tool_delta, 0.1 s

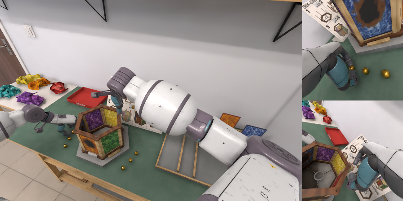R -143 465 525, -2 100 5, -29 -6 96, 18, tips 24 31 133, 25 85 135, 9 54 93. L -458 724 566, 4 100 3, -80 5 -60, 4, tips 26 -39 133, 28 -72 135, 9 -56 79. Base. Camera 723, 3 62 79, 100 -5 0

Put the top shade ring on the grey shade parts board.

R500500500500500500503t500497504i500505506m500501506 L500501502500500500496t502487495i502514492m500500500 B500500500
